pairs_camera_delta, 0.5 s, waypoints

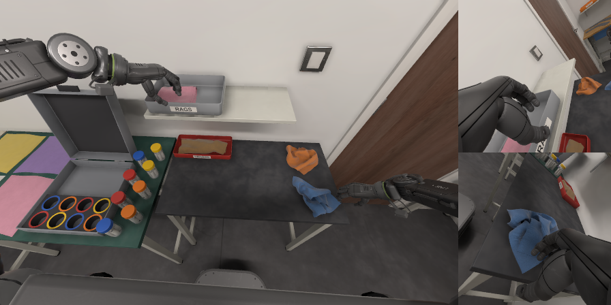R 486 201 690, 2 63 77, -91 -31 27, 49, tips 12 8 105, 17 70 105, 3 70 105, -11 70 102, -23 73 92. L -161 -154 468, 33 47 82, -76 65 -7, 33, tips 12 -17 105, 18 -62 105, 4 -62 105, -11 -63 102, -23 -64 92. Base. Camera 709, 0 -63 -78

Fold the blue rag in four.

R: position x=+0 y=+18 z=+23 rotation rx=-2.6 ry=+3.7 rz=-5.2 grip=+1 thumb thumb_x=+0 thumb_y=+1 thumb_z=+0 index index_x=+0 index_y=+0 index_z=+0 middle middle_x=+0 middle_y=-1 middle_z=+0 ring ring_x=+0 ring_y=-1 ring_z=+0 little little_x=+0 little_y=-1 little_z=+0 | L: position x=+43 y=+90 z=+16 rotation rx=-1.2 ry=+4.3 rz=-22.9 grip=+8 thumb thumb_x=+0 thumb_y=+6 thumb_z=+0 index index_x=+0 index_y=-5 index_z=+0 middle middle_x=+0 middle_y=-5 middle_z=+0 ring ring_x=+1 ring_y=-5 ring_z=+0 little little_x=+0 little_y=-5 little_z=+0 | base forward=+0 left=+0 turn_left=+0.0
